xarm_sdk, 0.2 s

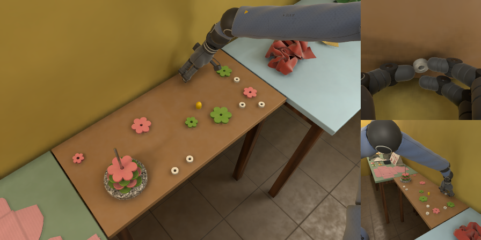R 465 -1052 10, 44 -7 -89, 50 85 18, 11, tips 0 -20 159, 15 18 161, -15 8 159. Base. Camera 378 -192 893, 8 -57 -82, -99 -13 0
arm.set_servo_cartesian([464.9, -1052.0, 9.8, 168.4, 24.0, 144.6])
arm.set_gripper_position(61)
arm.move_thumb(0.0, -20.3, 158.9)
arm.move_index(15.2, 18.2, 160.6)
arm.move_middle(-15.2, 8.1, 159.1)
base.move(0.0, 0.0, 0.0)

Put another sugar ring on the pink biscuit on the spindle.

arm.set_servo_cartesian([467.6, -1044.0, 29.3, 168.4, 24.0, 144.6])
arm.set_gripper_position(0)
arm.move_thumb(0.0, -16.3, 156.9)
arm.move_index(15.2, 12.2, 158.6)
arm.move_middle(-15.2, 7.1, 159.1)
